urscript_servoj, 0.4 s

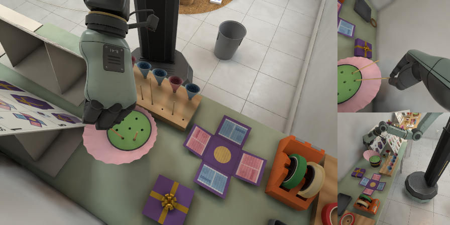R joints -5 27 86 -7 -62 -33, 797 26 1017, 32 -42 -85, 87 49 8, 0, tips 19 45 148, 22 64 150, 8 53 80, -13 50 71. Torso joints 750. Camera 944 165 1369, -46 -2 -89, -11 99 4
servoj([-0.0872, 0.4659, 1.4940, -0.1248, -1.0785, -0.5824])
rq_move(255)
set_thumb([0.019, 0.045, 0.148])
set_index([0.022, 0.064, 0.150])
set_middle([0.008, 0.053, 0.080])
set_ring([-0.013, 0.050, 0.071])
set_torso([0.750])

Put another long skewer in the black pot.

servoj([-0.0904, 0.4467, 1.4641, -0.1305, -1.0301, -0.5722])
set_thumb([0.020, 0.050, 0.147])
set_index([0.023, 0.059, 0.149])
